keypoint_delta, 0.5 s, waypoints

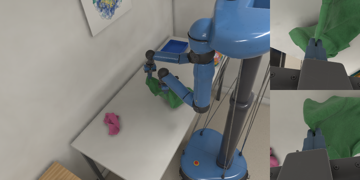R -56 1098 1315, -14 99 3, 97 13 19, 4. L 56 1084 1107, 4 98 22, 2 -22 98, 2. Base. Camera 2086, -11 68 73, 99 16 0

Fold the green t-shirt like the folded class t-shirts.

R515437509453484489456494505 L512448495533476544527482557 B500500500
